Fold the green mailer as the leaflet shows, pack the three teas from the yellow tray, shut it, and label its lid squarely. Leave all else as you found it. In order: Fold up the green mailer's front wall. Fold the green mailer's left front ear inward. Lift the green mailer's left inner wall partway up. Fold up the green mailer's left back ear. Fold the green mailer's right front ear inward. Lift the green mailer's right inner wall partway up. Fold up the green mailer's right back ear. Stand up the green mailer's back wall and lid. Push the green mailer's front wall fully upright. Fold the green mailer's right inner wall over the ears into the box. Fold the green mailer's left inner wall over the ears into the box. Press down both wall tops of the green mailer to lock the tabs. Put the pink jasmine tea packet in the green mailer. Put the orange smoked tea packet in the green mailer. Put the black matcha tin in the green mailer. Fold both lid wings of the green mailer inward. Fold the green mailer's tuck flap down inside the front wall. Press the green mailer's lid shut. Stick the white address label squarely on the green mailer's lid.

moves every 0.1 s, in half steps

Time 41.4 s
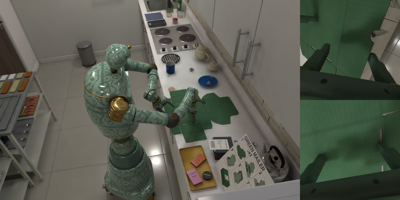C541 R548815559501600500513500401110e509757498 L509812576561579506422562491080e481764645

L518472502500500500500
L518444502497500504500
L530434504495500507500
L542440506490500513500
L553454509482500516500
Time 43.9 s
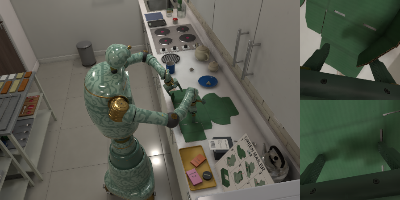C541 R548815559501600500512500401110e509757498 L527803609537593504411537473080e468750670

L554490491488466513500
L544490474486466512500
L533496462486466514500
L519502452488466517500
L503508446490466517500
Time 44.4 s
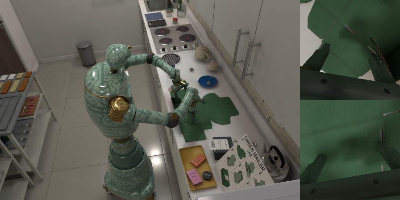C541 R548815559501600500512500401110e509757498 L535802601523597503420520443080e479748660

L487516446489466519500
L474522452491466521500
L463524461493468521500
L462522471493470519500
L476514485494480513500
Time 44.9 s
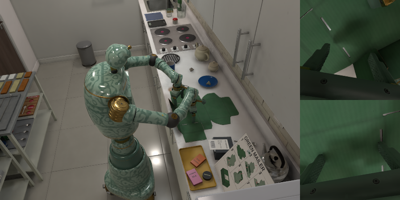C541 R548815559501600500512500401110e509757498 L527807590505600500437503422080e485748652

L492506499497490504500
L512494518499488492500
L522484533500478484500
L522482545499472480500
L515484552499472480500
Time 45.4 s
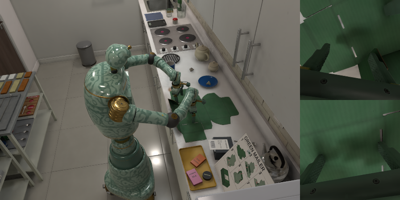C541 R548815559501600500512500401110e509757498 L529804597516599501453508412080e482747657

L504490561499470480500
L495494566496470481500
L480502572494470483500
L470506571492470485500
L483504554490472499500
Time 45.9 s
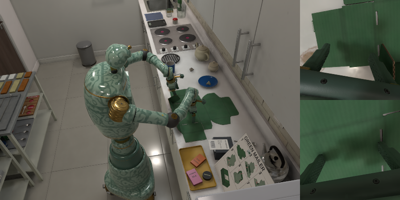C541 R548815559501600500512500401110e509757498 L525804615530595502480509402080e468747671

L501502536488474515500
L515500526485476524500
L515498522483478524500
L515498524483478524500
L515504524485478524500
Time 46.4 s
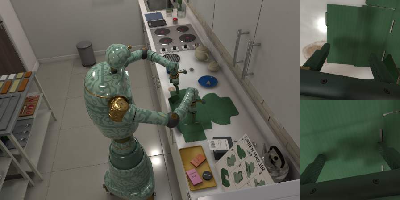C541 R548815559501600500512500401110e509757498 L528803621510599493501493400080e467745673

L518524531491480521500
L520542535498484516500
L513536524
L505516509
L502502502500500500500
